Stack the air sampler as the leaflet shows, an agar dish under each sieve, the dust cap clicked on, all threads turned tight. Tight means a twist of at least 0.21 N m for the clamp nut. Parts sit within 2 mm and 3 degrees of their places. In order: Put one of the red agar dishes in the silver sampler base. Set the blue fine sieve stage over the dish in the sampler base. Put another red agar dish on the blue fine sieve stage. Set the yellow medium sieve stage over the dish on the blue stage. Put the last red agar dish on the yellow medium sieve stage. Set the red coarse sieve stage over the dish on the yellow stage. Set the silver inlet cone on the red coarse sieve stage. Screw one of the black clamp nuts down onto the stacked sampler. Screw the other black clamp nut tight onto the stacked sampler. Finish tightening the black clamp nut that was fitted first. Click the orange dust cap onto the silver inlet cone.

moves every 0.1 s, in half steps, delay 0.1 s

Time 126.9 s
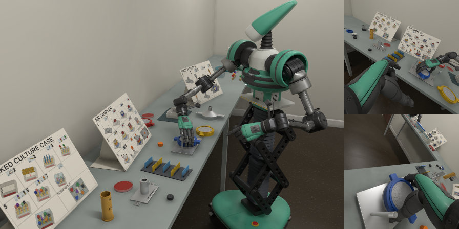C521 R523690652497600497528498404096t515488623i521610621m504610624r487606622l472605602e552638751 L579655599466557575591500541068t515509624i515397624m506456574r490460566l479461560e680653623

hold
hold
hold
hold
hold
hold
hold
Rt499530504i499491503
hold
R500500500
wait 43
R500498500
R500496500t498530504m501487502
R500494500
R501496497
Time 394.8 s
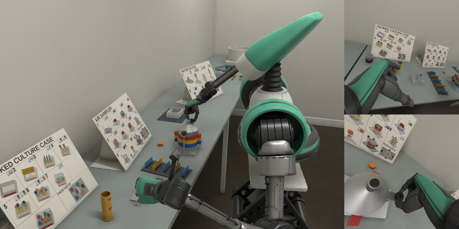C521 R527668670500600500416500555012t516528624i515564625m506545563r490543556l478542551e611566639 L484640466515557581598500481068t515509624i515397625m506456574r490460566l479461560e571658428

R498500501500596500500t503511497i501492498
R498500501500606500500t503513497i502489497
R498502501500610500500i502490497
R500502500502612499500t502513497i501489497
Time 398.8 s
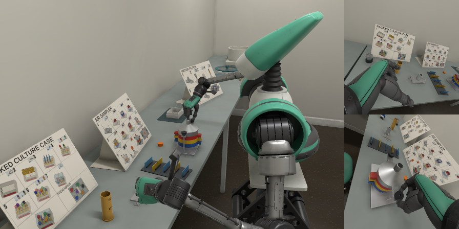C521 R526669671501600500415501447009t512530624i518564625m507543569r490540561l479539555e609592646 L484640466515557581598500481068t515509624i515397625m506456574r490460566l479461560e571658428

R503496498501588502500t508520494i498483494m500500497l500501498
R502494496501574502500t511518494m500500497r500501497l500501498e519448485
R499494498501564502500t509515495i500487496m500500497
R496494498501548502500t506511497i501491498m500501498l500501499
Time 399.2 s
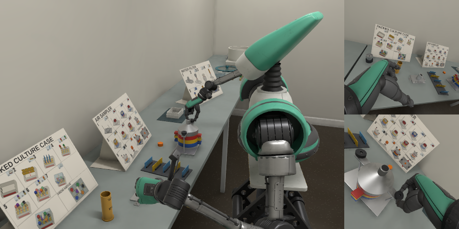C521 R527669671501600500400501507010t515529624i516565625m507543565r490540558l479540552e617579642 L484640466515557581598500481068t515509624i515397625m506456574r490460566l479461560e571658428

R495494496501534502500t503508498i500494498m500501498r500501499l500501499
R493494497501528502500t502507499i501496499m500501499l500501499
R492494496501526502500t501506499i500497499m500501500r500502500l500501500e456448489
R492496496501524502500t502509498i501496499m500500501e462460490
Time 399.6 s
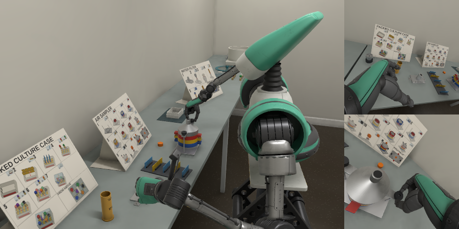C521 R527669671500600500406501533012t516527625i515564625m507545563r490541557l478541551e612568640 L484640466515557581598500481068t515509624i515397625m506456574r490460566l479461560e571658429

R494496494501524502500t503511497i501495499e484482494
R496498498501526502500r499500499
R497498499501528502500t504513496i501493498m500500499
R499498498498544501500t503514497i501492498l500500499
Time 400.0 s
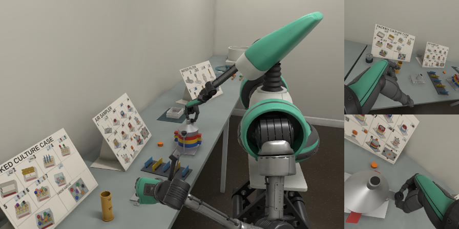C521 R527669670500600500413500550012t516528624i516564625m507544564r490543557l478542552e609564639 L484640466515557581598500481068t515509624i515397625m506456574r490460566l479461560e571658428

R499500498498572501500t503514496i501491497r500501499
R497500499500594500500t503515496i502488497
R497500499502606499500t503514496i502489497m500501500
R497500499500612500500
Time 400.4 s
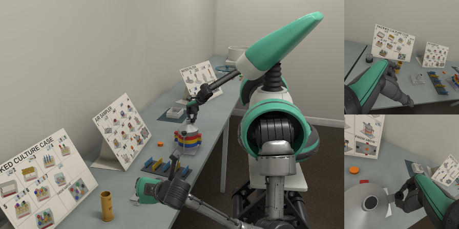C521 R527668670500600499452501588011t516529624i516565625m507545563r490543556l478542551e613574642 L484640465515557581598500481068t515509624i515397625m506456574r490460566l479461560e571658428

R498502501500614500500i501489497
R500502500500596500500
R499502498501554497500
Rt502512497i501490498
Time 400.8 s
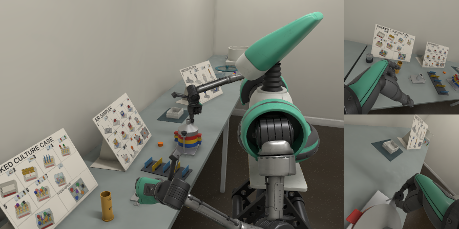C521 R526668671499600500523500597011t516529624i515565625m507545563r490543556l478542551e605593646 L484640465515557581598500481068t515509624i515397625m506456574r490460566l479461560e571658428

R500502500
Rt502511497i502491497
Rt501506498i501494498
Rt500501500i500499500
R498502501500482500500t500499500i500501500
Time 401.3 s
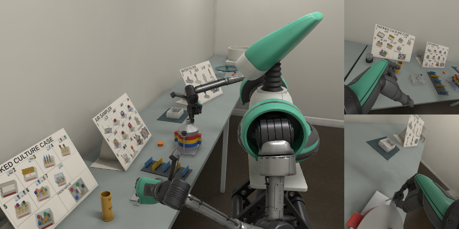C521 R526668671500600500525500597011t516529624i515565625m507545563r490543556l478542551e603596647 L484640465515557581598500481068t515509624i515397625m506456574r490460566l479461560e571658428

R498500501501440502500t500499500i500501500
R498498501501406502500t500498500i500502500
R500496500500392500500t500498500i500503500
R500494500502390499500t500497500i500503500
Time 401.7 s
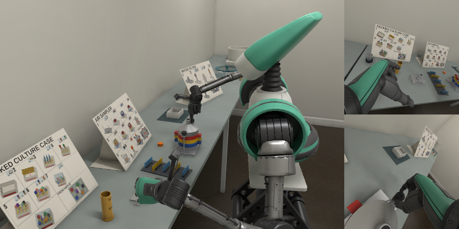C521 R526669671500600500478500597016t517526624i515568625m507545563r490543556l478542551e610579644 L484640466515557581598500481068t515509624i515397625m506456574r490460566l479461560e571658428

R500494500500394500500t499497500
R500498500500404500500i500501500m500499502r500499502l500499501
R497496502501430502500i500501500m500498506r500498504l501499504
R497494502501458502500m500498507r500497505l501497504
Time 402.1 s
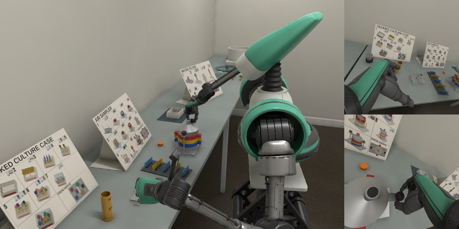C521 R527669670501600500423501563020t516523624i515570625m507545563r490543556l478541551e613569640 L484640465515557581598500481068t515509624i515397625m506456574r490460566l479461560e571658428

R496496501501472502500m500499507r500499506l501499505
R498498497498476501500m500500505
R499496503500478500500r500501503l500500503e483486497
R502498506503478501500t499500500m499501502r500500502
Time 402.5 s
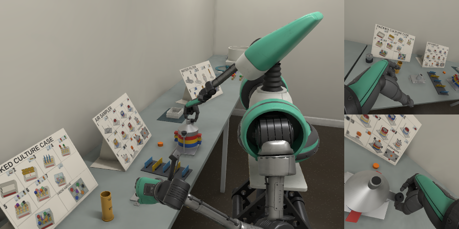C521 R527669670500600500408500540020t516522624i515571625m507543572r490541563l478540557e607562638 L484640466515557581598500481068t515509624i515397625m506456574r490460566l479461560e571658428

R504502502500478500500l500500502e552552513
R503502498497476499500m500500501r500499501l501500501
R502502499499476498500r500499501
R502502499499464498500
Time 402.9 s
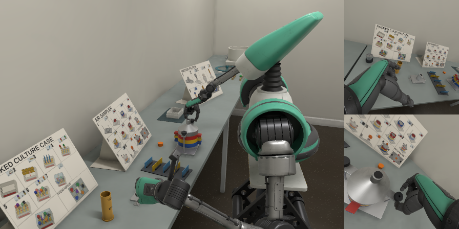C521 R527668671500600500404500526020t515522624i515571625m506544574r490541565l478539559e614571640 L484640466515557581598500481068t515509624i515397625m506456574r490460566l479461560e571658428

R503502501499448498500
R499500498500436500500
R499500498501424502500
R500500500500408500500
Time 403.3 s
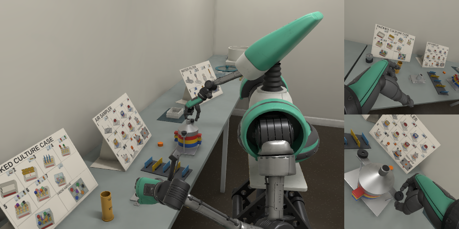C521 R526669670500600500400500491020t515522624i515571625m506543574r490540566l479539559e618582642 L484640465515557581598500481068t515509624i515397625m506456574r490460566l479461560e571658428

R498500501500394500500
R497500499500388500500
R500502500500386500500t500505500i500497500
R501504502502388499500i500496500
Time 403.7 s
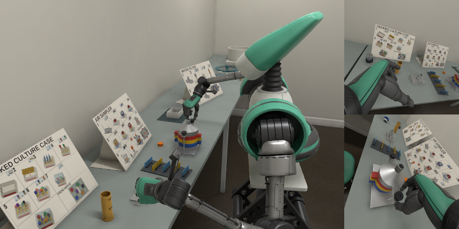C521 R526668671499600500432499427020t515522624i515571625m506543574r490540566l479539559e606595646 L484640466515557581598500481068t515509624i515397625m506456574r490460566l479461560e571658429

R503502501502406499500t500505500
R503502501501448497500i500496500
R503500501501500497500t501507498i501494499
R501500502503556498500t502520493i503482494m500500497r500501498l500500498
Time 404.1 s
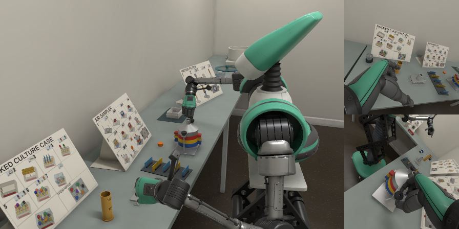C521 R526668671499600499489499401013t515527625i515567625m507543574r490540566l479539559e589604646 L484640466515557581598500481068t515509624i515397625m506456574r490460566l479461560e571658428

R503498501502596499500t503527490i504476491r500500497
R503496501500612500500t503527490i503475490m500500497r500500497l501500497
R502496499500614500500t505528489i503474489m500500497r500500497
R502494499500614500500t505527489i504476490m500500497r500500497l501501498
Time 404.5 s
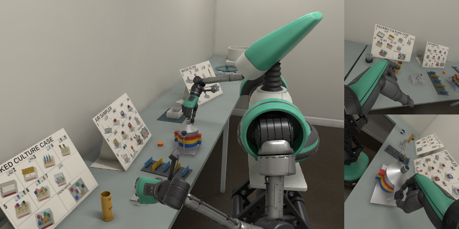C521 R526669671500600500429500429009t514530624i515564624m507543571r490540563l479539556e608592646 L484640466515557581598500481068t515509624i515397625m506456574r490460566l479461560e571658428

R502496499499606503500t505524491i504479492m500500497r500500497l500500498
R500496500501588502500t505520493i503483494m500500497r500500497l500500498
R500494500501574502500t505517495i503486496m500500497l500500498e519448485
R499494498501566502500t504515496i502487496m500500497r500501498l500501498
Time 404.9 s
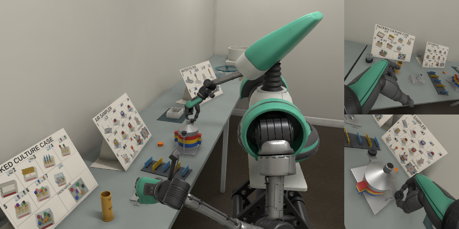C521 R527669671501600500401501486009t514530624i516564624m507543567r490540559l479540554e617582643 L484640466515557581598500481068t515509624i515397625m506456574r490460566l479461560e571658428

R496494498501552502500m500500497r500501498l500501498
R493494497503536501500t503514496i501488496m500501498e473450492
R493492497503528501500t504514496i501489497r499501499l500501499
R493492497502524503500i501490497m500501499e463450489
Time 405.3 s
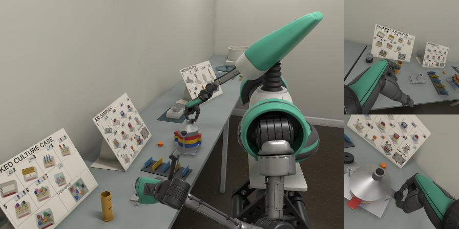C521 R527669671501600500403501525010t514529624i516564624m507544563r490541557l479541552e614571641 L484640466515557581598500481068t515509624i515397625m506456574r490460566l479461560e571658428

R492494496501524502500e464460490
R492494496501524502500r500502499e481478493
R495494496499526503500
R496494498499526503500t506515495i501491497
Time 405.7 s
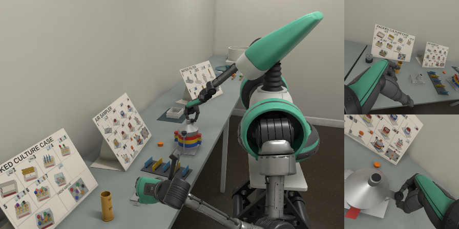C521 R527669671501600500410501543011t513528624i516564624m507545563r490542556l478541551e608563639 L484640466515557580598500481068t515509624i515397625m506456574r490460566l479461560e571658429

R498496497500538500500t506515496
R498498497500566500500t506517495i501489497
R496498498501592502500t506520494i502485495
R496498498501606502500t506522493i503483494
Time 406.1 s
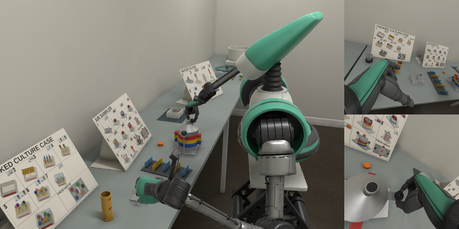C521 R527669671500600499427501569011t514529624i516564624m507545563r490543556l478541551e613570641 L484640466515557581598500481068t515509624i515397625m506456574r490460566l479461560e571658428

R496498498500610500500t506523493i503481494
R496498501500612500500i503482494
R497500499500602500500t504516495i501487496
R497500499499562498500t501505499i500496499
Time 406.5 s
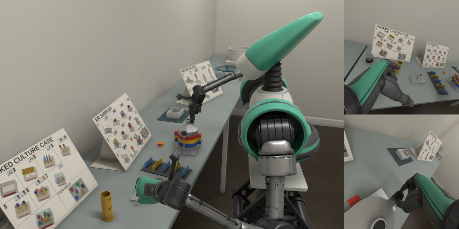C521 R527669671499600500507500600010t514529624i516564625m507545562r490543556l478541551e605592646 L484640465515557581598500481068t515509624i515397625m506456574r490460566l479461560e571658428

R496500501501512497500t500499500i500501500
R497500502502454499500t501499500i501501500
R498498501502410499500t502499500i501502500
R502496499502392499500t501498500i501502500
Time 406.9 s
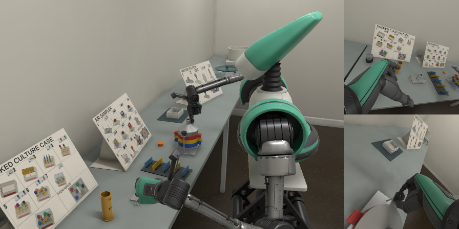C521 R526669671500600500511500599014t514527624i515566625m507545562r490543556l478541551e605591646 L484640466515557581598500481068t515509624i515397625m506456574r490460566l479461560e571658428

R502496499500388500500t499498499i500503500
R500496500500392500500i500501500
R500498500500400500500t500498500m500499502r500499502l500499501
R498498501500424500500i499501500m500499506r500497503
